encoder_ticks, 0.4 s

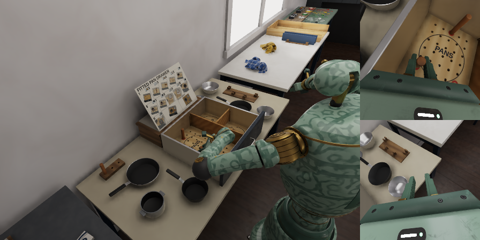R joints 56 71 -51 123 60 -86 -89, 551 -383 948, 70 -19 -69, -26 -97 0, 26. L joints 58 59 -76 119 54 -109 -41, 498 358 817, 51 44 -73, 65 -76 0, 19. Torso joints 271. Base. Camera -280 779 1768, 72 -29 -63, -43 -90 -8
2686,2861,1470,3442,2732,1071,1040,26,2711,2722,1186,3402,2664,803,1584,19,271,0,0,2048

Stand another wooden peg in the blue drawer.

2687,2859,1470,3440,2733,1069,1040,26,2703,2718,1181,3390,2646,819,1581,0,270,0,0,2048
